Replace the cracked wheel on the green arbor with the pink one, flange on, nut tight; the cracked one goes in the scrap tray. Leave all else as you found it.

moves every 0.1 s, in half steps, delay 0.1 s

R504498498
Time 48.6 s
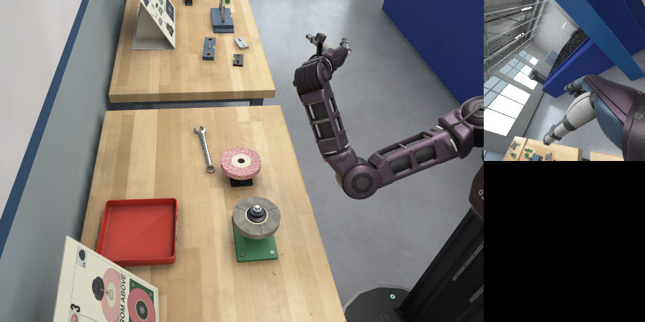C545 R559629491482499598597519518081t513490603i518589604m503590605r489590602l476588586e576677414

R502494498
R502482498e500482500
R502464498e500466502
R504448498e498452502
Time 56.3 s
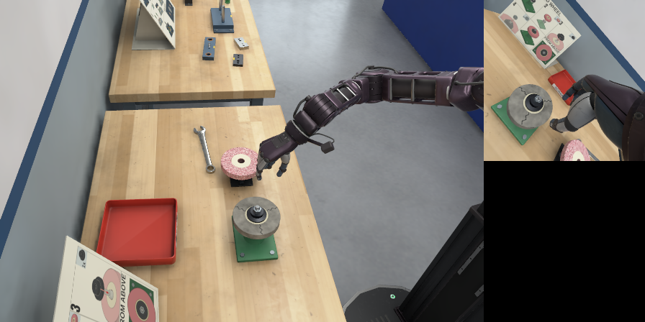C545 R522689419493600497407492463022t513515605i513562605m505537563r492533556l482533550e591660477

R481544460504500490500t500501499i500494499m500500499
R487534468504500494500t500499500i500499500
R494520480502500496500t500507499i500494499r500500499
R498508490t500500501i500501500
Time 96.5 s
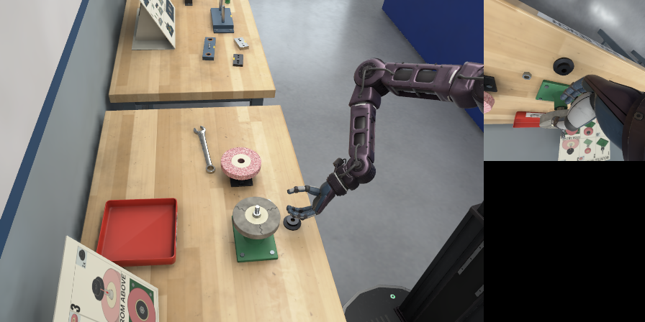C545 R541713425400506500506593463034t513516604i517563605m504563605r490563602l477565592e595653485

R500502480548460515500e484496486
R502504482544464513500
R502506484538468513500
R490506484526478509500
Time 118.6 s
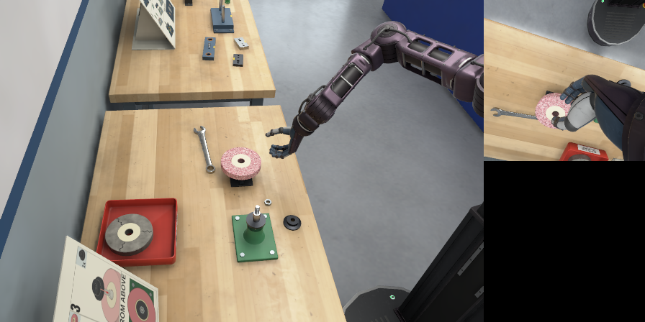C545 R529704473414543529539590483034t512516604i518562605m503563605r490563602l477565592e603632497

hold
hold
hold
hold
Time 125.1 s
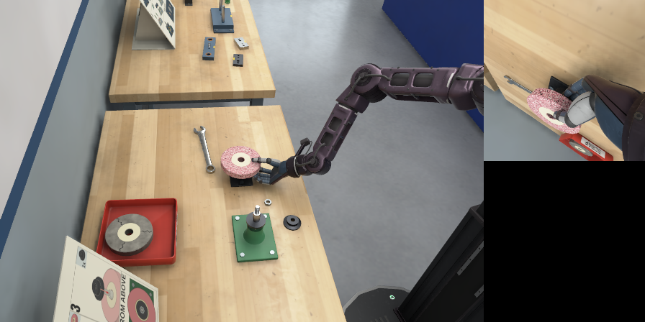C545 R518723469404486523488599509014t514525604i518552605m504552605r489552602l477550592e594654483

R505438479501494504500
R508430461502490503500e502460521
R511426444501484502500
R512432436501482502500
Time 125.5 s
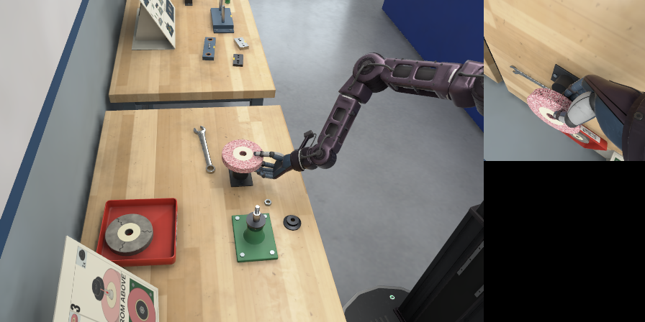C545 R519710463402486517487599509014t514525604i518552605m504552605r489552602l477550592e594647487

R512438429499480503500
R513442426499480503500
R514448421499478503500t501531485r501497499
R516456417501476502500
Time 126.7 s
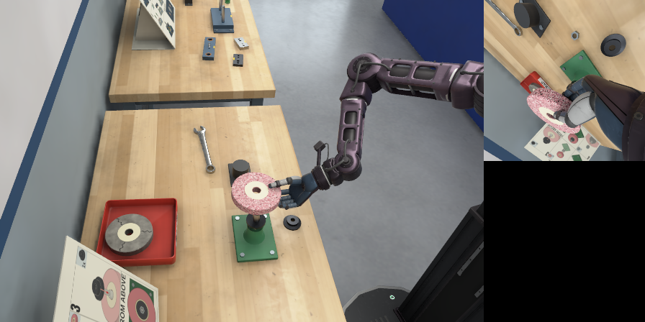C545 R526698417405485474484599502014t513525604i518552605m504552605r490552602l477550592e588648480

R507512481
hold
hold
hold
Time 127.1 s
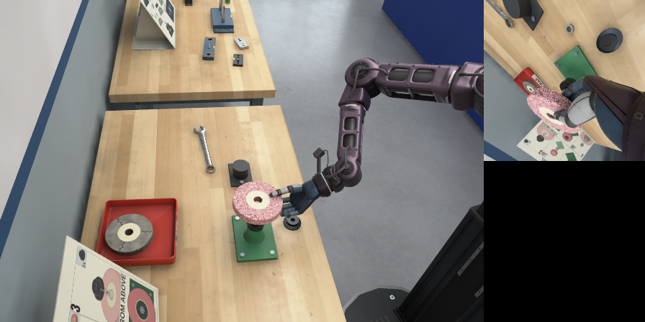C545 R527700415405485472484599501014t513525604i518552605m504552605r490552602l477550592e587649479

hold
R503496501499500503500
R504496499
R504496499
hold
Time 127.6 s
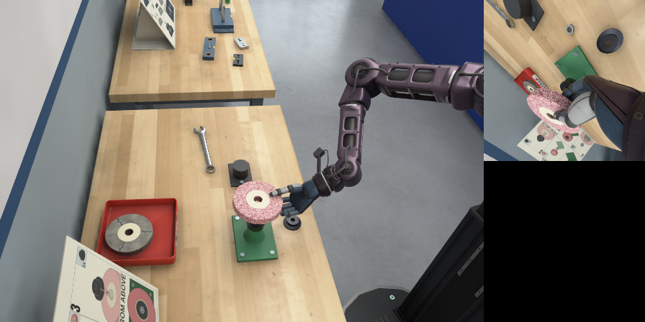C545 R527700415405485472484599501014t513525604i518552605m504552605r490552602l477550592e587649479

hold
hold
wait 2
R503514498499500498500
R504530495499500496500
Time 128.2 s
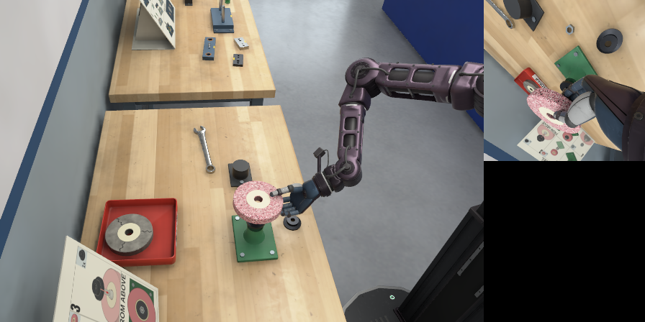C545 R527700415405485472484599501014t513525604i518552605m504552605r490552602l477550592e587649479

R505538497
R503532498
R503526498
R502520499
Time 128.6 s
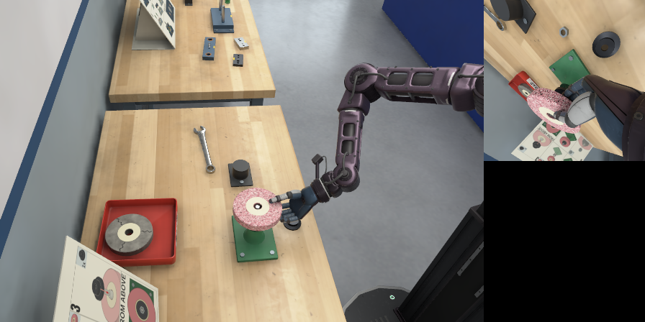C545 R527707415405487472486599501014t513525604i518552605m504552605r490552602l477550592e587653476

R503510498
hold
R502498499500500500500
hold
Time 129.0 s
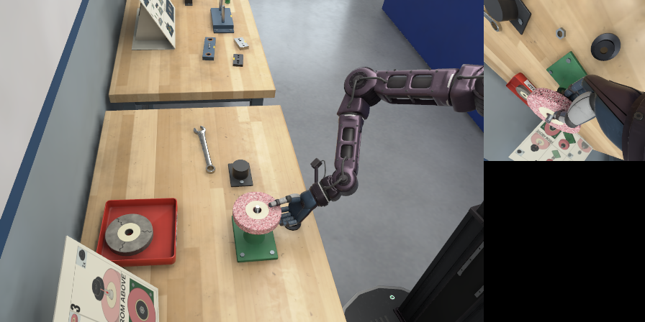C545 R527710415405487472486599501014t513525604i518552605m504552605r490552602l477550592e587654476

hold
R503506498
R503516498
R503524498t500531485m500491496l501499500
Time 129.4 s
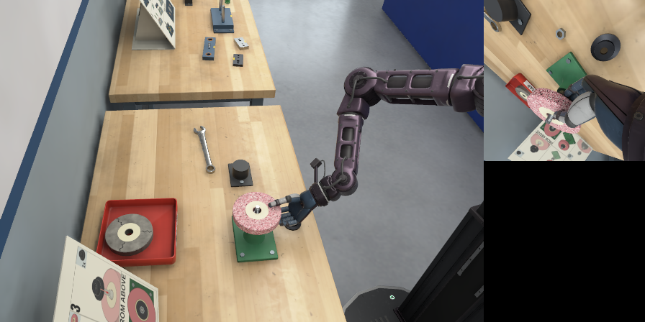C545 R527711415405488472487599501014t513525604i518552605m504552605r490552602l477550592e587655475

R502522499t499524491i499486495m500493498r500498500
R502514499t500509498i499495499m500498500r500499500l500499500
Rt501499500i500501500m500501500r500501500l500501500
Rt500497500i500503500m500503500r500503500l500502500
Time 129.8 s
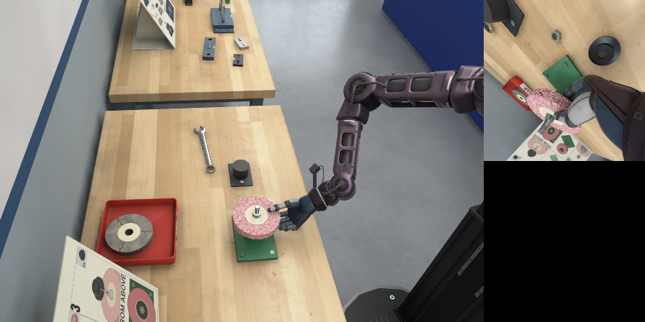C545 R527715415405488472487599501016t513524605i518553605m503552605r490552602l477550592e588657474

Rt500496499i501505500m500505500r500504500l500506500
Rt500491500i500510500m500510500r500509500l500510500
Rt500493500i500508500m500508500r500508500l500509500
Rt499496500i499504500m500504500l500509500
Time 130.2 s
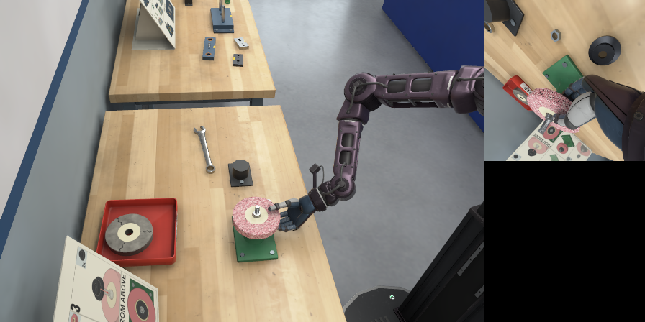C545 R527715415405487472486599501031t513517604i519561605m503561605r490559602l477558592e588657474

Rt499500500
hold
hold
Rr500501500
hold
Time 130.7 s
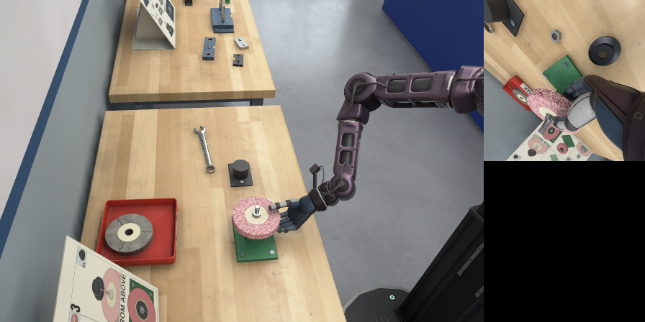C545 R527715415405487472486599501034t512516604i518563605m503563605r490563602l477565592e588657474

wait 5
R501500497
hold
hold
hold
R517496503500500493500
R532494508499500484500
R547492512499500481500
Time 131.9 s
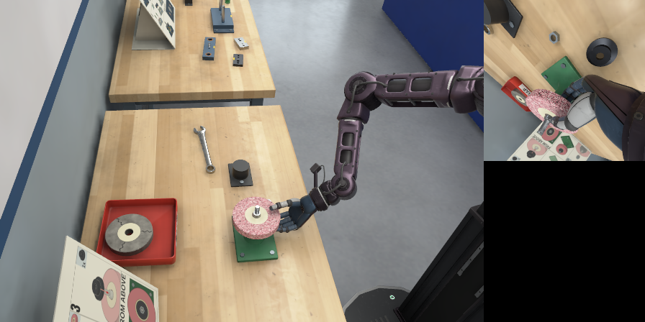C545 R530715416404492472491600501034t512516604i518563605m503563605r490563602l477565592e588655476

R555490514499498481500
R556488515499498488500
R549490512
R532494508e508492512
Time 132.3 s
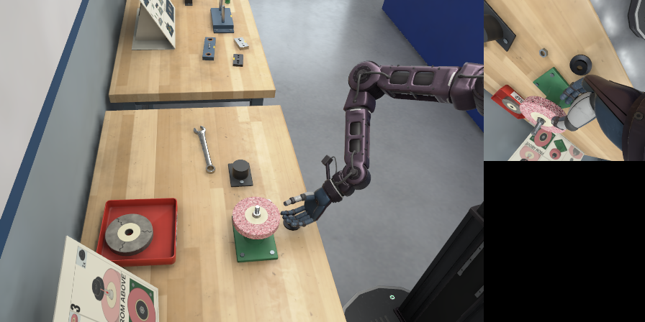C545 R540713419404501471500600500034t512516604i518563605m503563605r490563602l477565592e592652482

hold
hold
R501500497
hold
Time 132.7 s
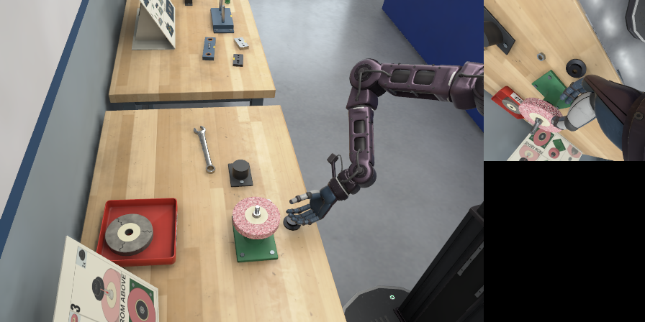C545 R542713419404500471500600500034t512516604i518563605m503563605r490563602l477565592e592651482

Rt500499500i500501500
Rt500494501i499508501m500492496r500495498l500499500
Rt500484501i497517501m501481483r500482489l502487497
Rt500478499i496521499m502476467r501472472l505472484
Rt500480498i496517497m502484464r502477462l505470466
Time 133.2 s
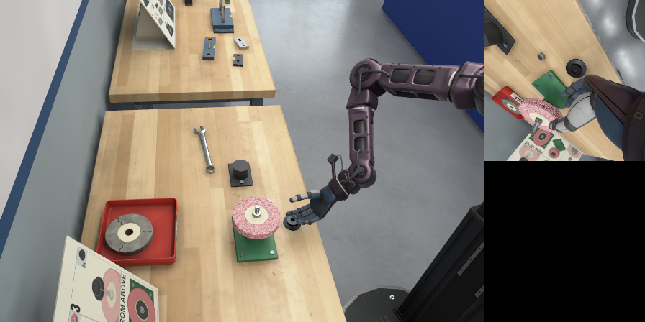C545 R542713419404500471500600500047t512501605i515580606m504542586r490543588l480549587e592651482

Rm501495478r501491469l502483466
Rm500499491r500499483
Rm500500497r500500494
Rr500500498
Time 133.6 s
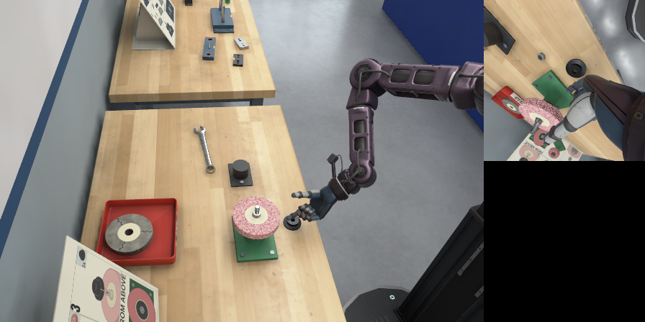C545 R542713419404500471500600500061t512489603i513589604m505537563r491533557l482532553e592651482

R502500499493506497500t500516501i500488501r500500499l500501497
R503500501481514493500
R504502502468524488500t500513500i500487500
R505504504458534485500t500501500i500498500
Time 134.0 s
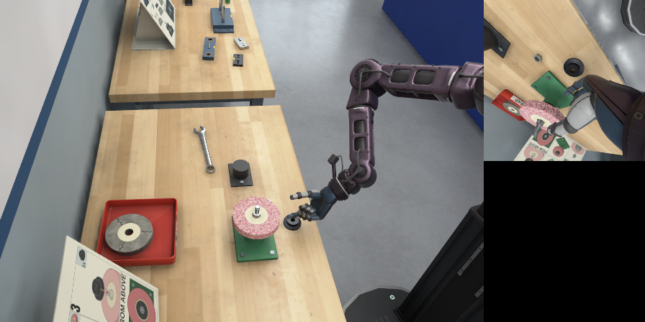C545 R542713420402502480504599488039t512505604i513576605m505537563r491533556l482533551e592652482

R506506506452540482500t501511500i501487500m500500499r500500498l501500499
R508508504449542481500t500505500i500494500m500499500r500500499l501500500
R509508506448542480500t501512499i501490500m500500499l500500499
R509510506446542481500t500499500i500501500m500500501l500500501
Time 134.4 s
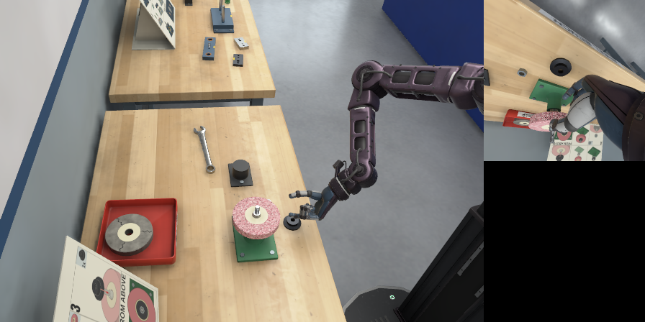C545 R543715422401512506508588453026t513512604i513566605m505536562r491533555l482533550e594654483

R509510506449542481500l501500500
R508510504449544481500l501500500
R509510503449544481500
R509512503449544481500
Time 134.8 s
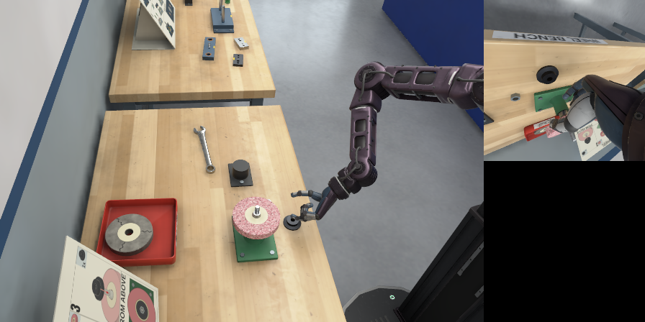C545 R545718424409531528499564423029t513510605i513568605m505536563r491533555l482533550e597655485

R509512503451544480500e507502507
R509510503451544480500m500500499e506500506
R510510500449546481500
R510510500450546483500
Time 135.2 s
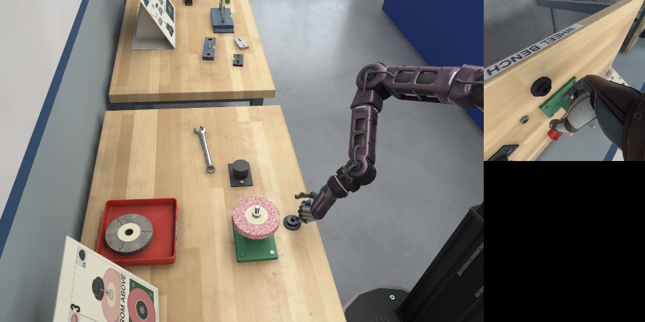C545 R547721425425554539479536409030t513510605i513568605m505537562r491533555l482533550e599656486

R510510500450546483500
R510508500450546483500
R508508502450546483500
R507506500452546482500
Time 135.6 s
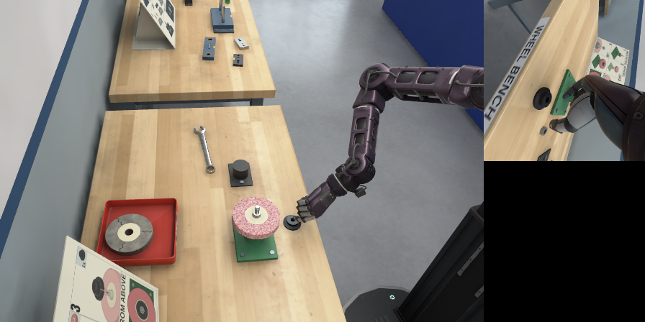C545 R550724426446576537452508413030t513510605i513568605m505537562r491533555l482533550e602658487

R506506501452546482500
R504504499450548483500
R504504502451548485500
R502502503451548485500
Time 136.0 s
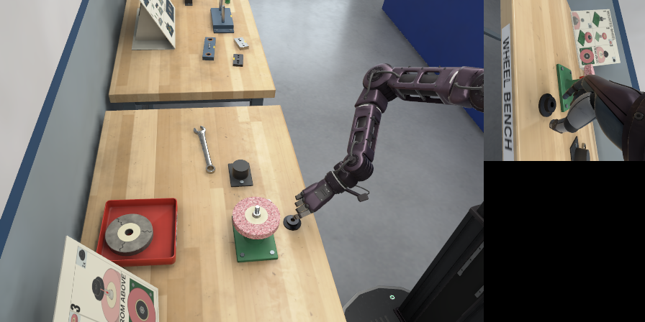C545 R551726426466592522426488434030t513510605i513568605m505537562r491533555l482533550e605659489

R501502504451548485500e513498508
R499502503451548485500
R497500507452548486500
R497500507452548486500
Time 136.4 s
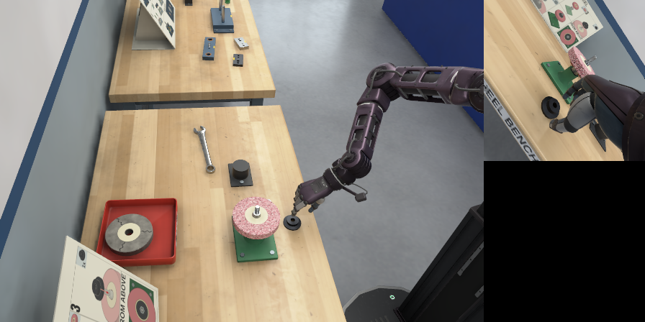C545 R551726426480598498407480469030t513510605i513568605m505537562r491533555l482533550e608659490

R497498509452548486500
R495498511452548486500
R492498513453548488500
R492498513456546489500
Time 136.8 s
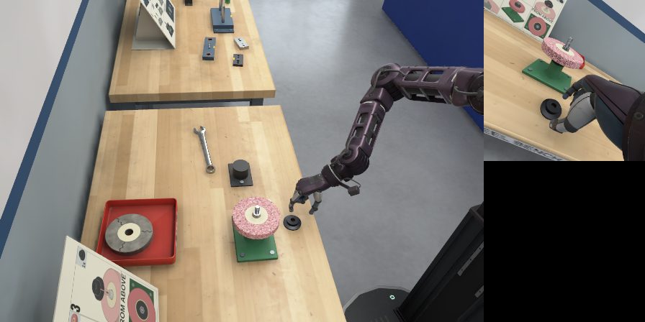C545 R550726428484594471401485507030t513510605i513568605m505537562r491533555l482533550e612660492

R495498513462540490500
R495498511468534492500
R494498509474528493500e508500504
R496500508481520496500
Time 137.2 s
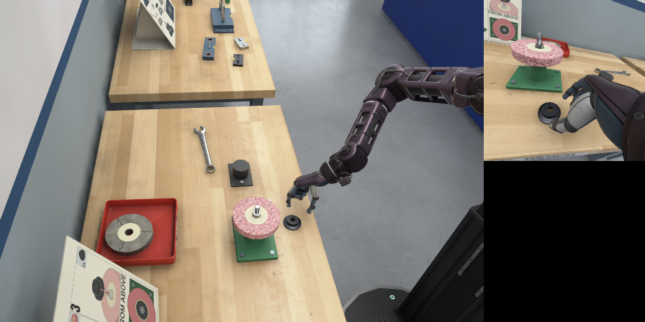C545 R549725430480586454406497534030t513510605i513568605m505537562r491533555l482533550e615661493

R496500505486514497500
hold
hold
R502500499
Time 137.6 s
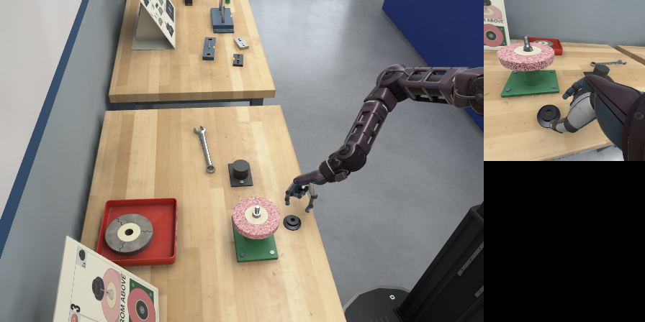C545 R548725431478584450408500540030t513510605i513568605m505537562r491533555l482533550e616661493

hold
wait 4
R497514488
R493530478
R490534475
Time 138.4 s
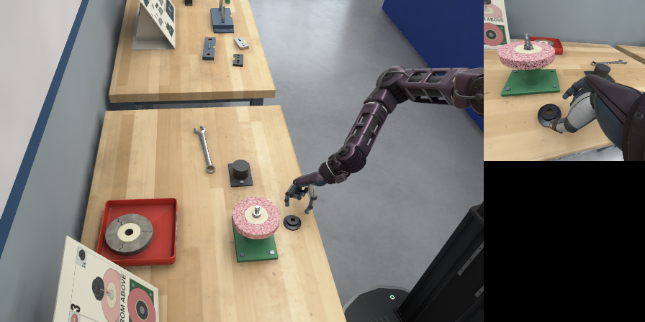C545 R548728429478584450408500540030t513510605i513568605m505537562r491533555l482533550e616665491

R491528480
R493524483
R495520486502500499500
hold
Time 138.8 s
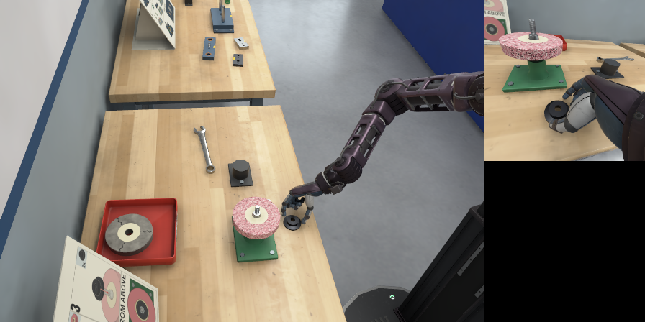C545 R546733426479584450408500539030t513510605i513568605m505537562r491533555l482533550e615670487

R499504496
hold
Rt500505500i500495500
hold
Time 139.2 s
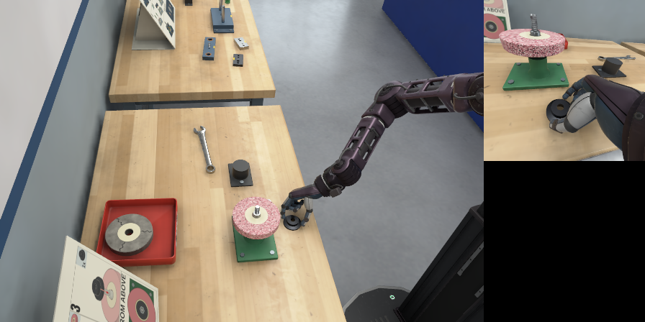C545 R546734425479584450408500540028t513511605i513567605m505537562r491533555l482533550e615671486

Rt500505500i500495500
Rt500504500i500495500
Rt500504500i500495500
Rt500504500
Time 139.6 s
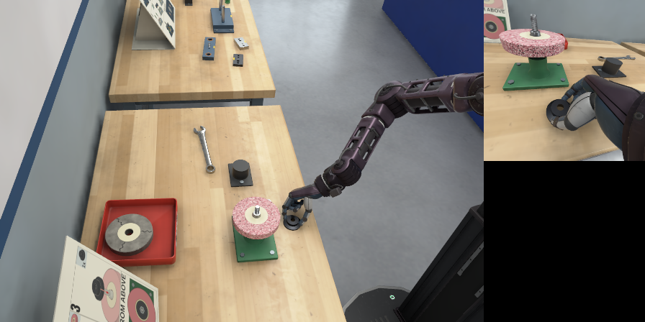C545 R546734425479584450408500540020t513516605i513561606m505536562r491533555l482533550e615671487

Rt500501500i500501500
Rt500506499i500493499
Rt500513497i501486497m500500498r500500498l500500498
Rt501518496i502481495m500500497
Rt501517496r500500497l501500498
Rt501513497i501486496m500500497l501500498
Rt501508498i501491498r500500498
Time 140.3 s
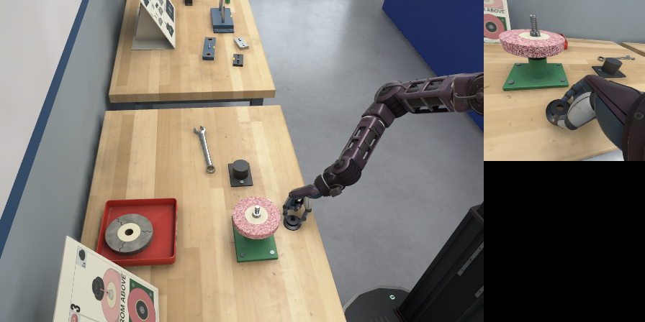C545 R546734426479584450408500540017t513518604i512559605m505537558r492533552l483533547e615670487

Rm500500497r500500498l500500498
Rt501510498i502490498r500500498l500500498
Rm500500497r500500498
Rt501509499i501491499r500501498l500501498
Rm500501498
Rt501510498i501490498
Rt501512498i501488497r500501499l500501499
Rt501509498i501491498
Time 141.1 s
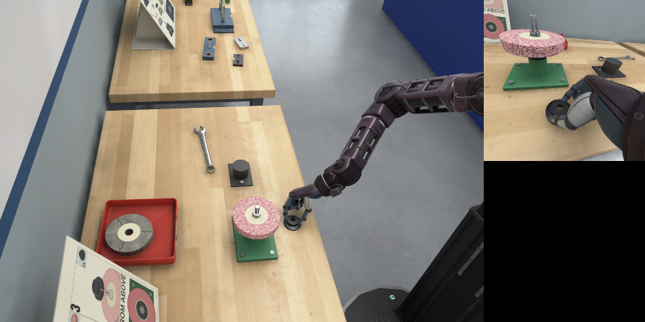C545 R546734426479584450408500540018t513518604i513560606m505538553r492535548l482535543e615670487

Rr500501499
Rt501511498i501489498r500501499
R501490497t501509498i501491498
R501470497
R496444498
R492424496
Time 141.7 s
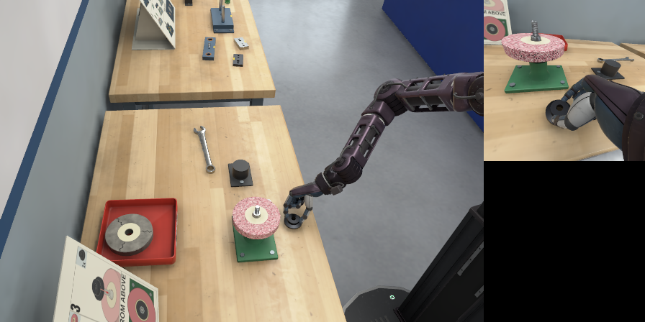C545 R546729425479584450408500540018t513518604i513559606m505538553r492535547l482535543e614668488

R484408491t501511498i501490497e473450521
R481398489t501513498i501488497e469446518
R476390485t501515497i501486497e468448514
R474392484t501516496i502485496m500500499e470454508
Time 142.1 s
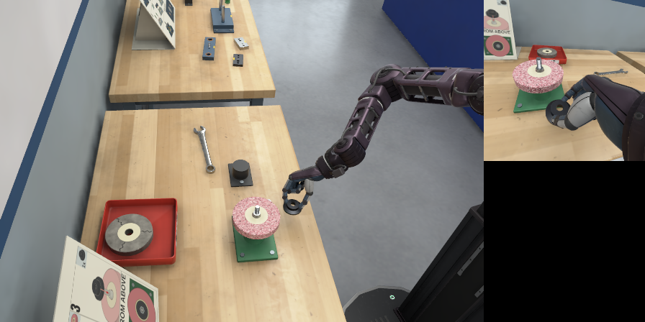C545 R542709424479584450408500540018t513518605i512559605m505538553r492535547l482535543e609658492

R469392482t502518495i503482495e468462500
R465396480r500501500e467470494
R453404474
R440418468
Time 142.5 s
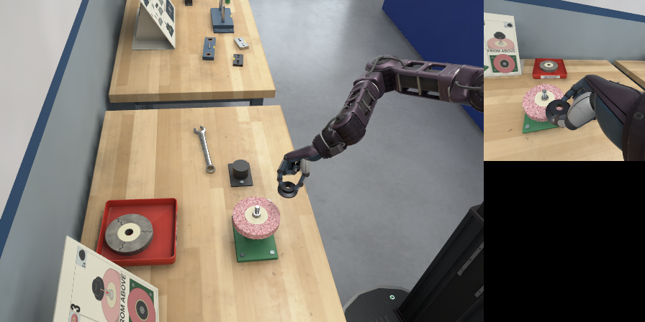C545 R534688420479584450408500540017t513519604i513559605m505538552r492536547l482535543e602652490

R432456464
R432506464499500503500
R445546469
R464562479
